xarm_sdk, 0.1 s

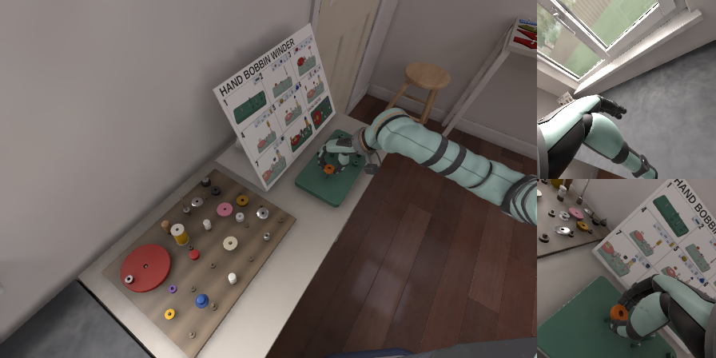R 187 -581 65, 2 0 -100, 78 -63 2, 23, tips 13 21 104, 20 56 105, 5 57 105. L 537 159 318, 0 0 -100, -100 0 0, 81, tips 13 10 103, 18 -89 104, 3 -90 105. Base. Camera 402 -136 612, -7 -60 -79, -100 8 3
right.set_servo_cartesian([186.7, -580.8, 65.0, 179.1, -0.5, 51.0])
right.set_gripper_position(238)
right.move_thumb(13.2, 21.3, 104.0)
right.move_index(19.7, 56.3, 105.2)
right.move_middle(5.5, 56.8, 105.2)
left.set_servo_cartesian([537.4, 158.6, 318.5, 179.8, 0.1, -90.0])
left.set_gripper_position(850)
left.move_thumb(12.8, 10.3, 103.3)
left.move_index(17.8, -89.0, 104.3)
left.move_middle(3.4, -89.5, 105.3)
base.move(0.0, 0.0, 0.0)

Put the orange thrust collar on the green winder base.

right.set_servo_cartesian([186.0, -580.6, 54.2, 179.1, -0.5, 51.0])
right.set_gripper_position(83)
right.move_thumb(12.8, 27.3, 102.6)
right.move_index(19.9, 53.6, 105.0)
right.move_middle(5.4, 54.1, 104.0)
left.set_servo_cartesian([537.2, 158.5, 318.6, 179.8, 0.1, -90.0])
